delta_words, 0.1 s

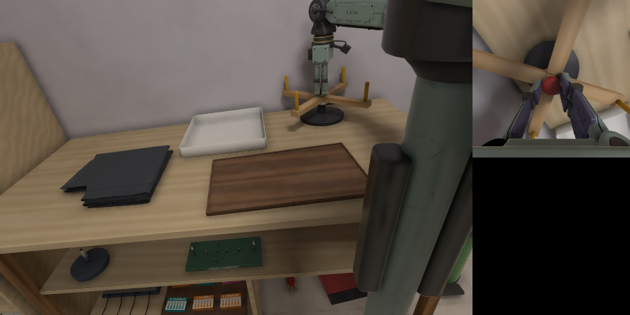R 268 300 921, 0 100 0, -48 0 -88, 32. Base. Camera 417, -8 51 86, 99 15 0

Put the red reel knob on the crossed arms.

R left 1 down 1 away 1 cw 14 open 11 B500500500
